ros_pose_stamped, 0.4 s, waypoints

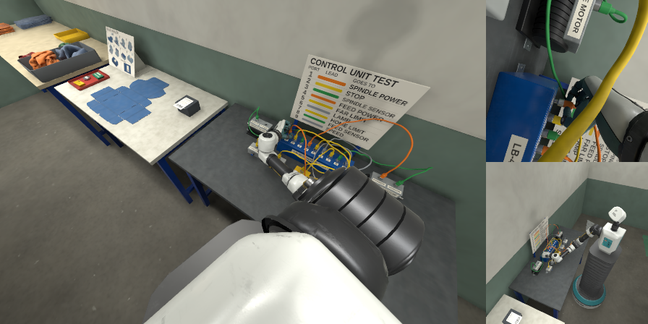R 360 -643 116, -44 -82 -36, 87 -50 7, 2, tips 16 35 105, 19 59 108, 7 46 62, -10 43 56, -22 42 51. Base. Head -39 55. Camera 46 -50 730, 44 -36 -82, -63 -77 0
pose: {position: {x: 0.3604, y: -0.6428, z: 0.1156}, orientation: {x: 0.724, y: 0.397, z: -0.474, w: 0.307}}
gripper: {position: 0.0023}
thumb: {thumb_x: 0.0159, thumb_y: 0.0350, thumb_z: 0.1055}
index: {index_x: 0.0188, index_y: 0.0588, index_z: 0.1076}
middle: {middle_x: 0.0067, middle_y: 0.0457, middle_z: 0.0622}
ring: {ring_x: -0.0103, ring_y: 0.0430, ring_z: 0.0558}
little: {little_x: -0.0221, little_y: 0.0420, little_z: 0.0507}
base: {forward: 0.0000, left: 0.0000, turn_left: 0.000}
head: {pan: -0.686, tilt: 0.959}

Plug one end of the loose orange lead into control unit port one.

pose: {position: {x: 0.3601, y: -0.6394, z: 0.1200}, orientation: {x: 0.724, y: 0.390, z: -0.472, w: 0.317}}
gripper: {position: 0.0000}
thumb: {thumb_x: 0.0209, thumb_y: 0.0590, thumb_z: 0.0904}
index: {index_x: 0.0238, index_y: 0.0358, index_z: 0.0916}
middle: {middle_x: 0.0067, middle_y: 0.0457, middle_z: 0.0615}
ring: {ring_x: -0.0104, ring_y: 0.0429, ring_z: 0.0555}
little: {little_x: -0.0216, little_y: 0.0420, little_z: 0.0509}
base: {forward: -0.0002, left: 0.0001, turn_left: 0.000}
